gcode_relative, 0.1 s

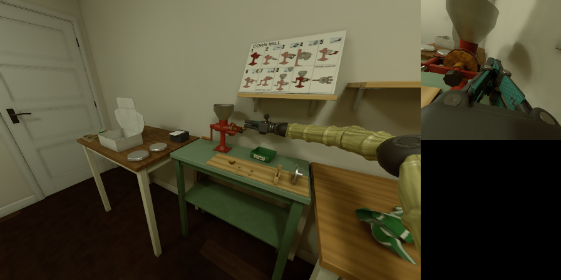R 1083 -167 1049, 54 84 0, 84 -54 0, 0. Camera 144 6 1285, 93 7 -36, 8 -100 0

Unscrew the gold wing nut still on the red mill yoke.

G91 G1 X-7.4 Y4.8 Z-4.5
